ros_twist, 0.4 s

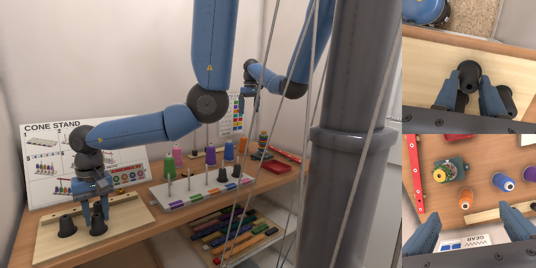R 502 -307 257, 0 0 -100, 0 100 0, 94. L 267 474 52, 0 0 -100, -1 100 0, 34. Base. Camera -324 498 424, 82 -51 -25, -52 -85 0

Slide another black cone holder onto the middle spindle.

right_twist: {linear: {x: 0.000, y: 0.000, z: 0.000}, angular: {x: 0.00, y: 0.00, z: 0.00}}
right_gripper: {position: 0.094}
left_twist: {linear: {x: 0.000, y: -0.002, z: 0.019}, angular: {x: 0.00, y: 0.00, z: 0.00}}
left_gripper: {position: 0.001}
cmd_vel: {linear: {x: 0.000, y: 0.000}, angular: {z: 0.000}}
